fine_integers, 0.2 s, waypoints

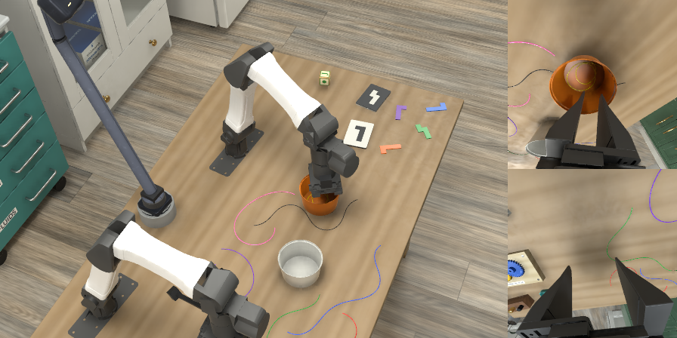R 387 -274 917, 0 0 -100, -12 99 0, 75. L 375 258 880, 9 -1 -100, 81 58 7, 26. Camera 928 -766 2318, -39 52 -76, 84 54 -7
38739,-27388,91712,1964,-31347,-24,7500,37469,25843,87964,14076,27103,528,2600

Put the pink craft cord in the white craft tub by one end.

38122,-25646,92571,4021,-31482,-35,7500,37630,24505,91558,14476,26749,537,2599
